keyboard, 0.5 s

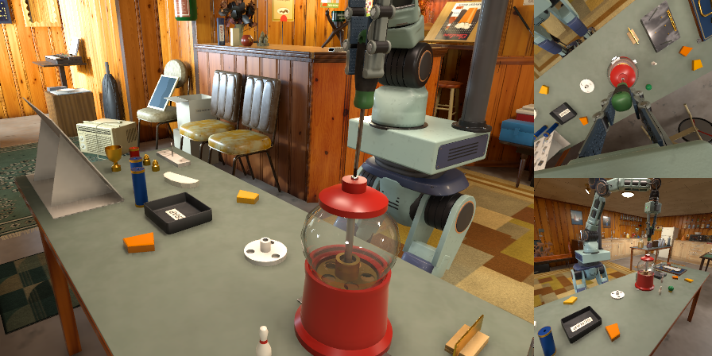R 128 42 546, 0 100 0, 35 0 -94, 30. Base. Camera 486, 0 36 93, 100 0 0

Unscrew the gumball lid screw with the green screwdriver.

> a1 r10 w2 e36 x30
